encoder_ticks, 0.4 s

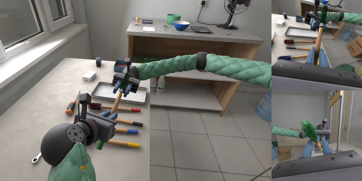R joints 70 51 -73 96 1 49 71, 811 -121 242, -4 98 21, 98 -1 21, 30. L joints 70 33 -62 91 -57 63 -54, 820 -37 200, -17 -89 -42, -98 19 0, 16. Torso joints 492. Camera 680 308 577, 14 -79 -59, -98 -20 4
2847,2625,1222,3145,2060,2609,2853,30,2848,2420,1347,3089,1396,2766,1435,16,492

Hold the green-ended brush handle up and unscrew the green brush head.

2754,2690,1305,3354,2256,2111,2963,30,2847,2420,1348,3086,1397,2768,1433,0,492
